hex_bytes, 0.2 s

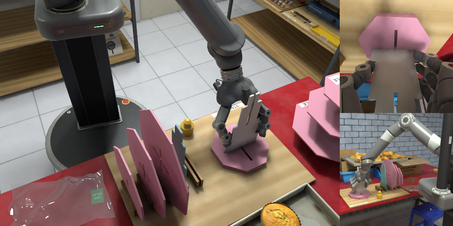R 222 700 565, 26 87 -43, 89 -4 45, 88, tips 0 -59 176, 30 44 178, 0 52 178, -30 44 178. Camera 789, 0 74 68, 100 0 0

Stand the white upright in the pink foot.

80B80180580080080065B8007B17FC8008227FF8008757FE8008237FF
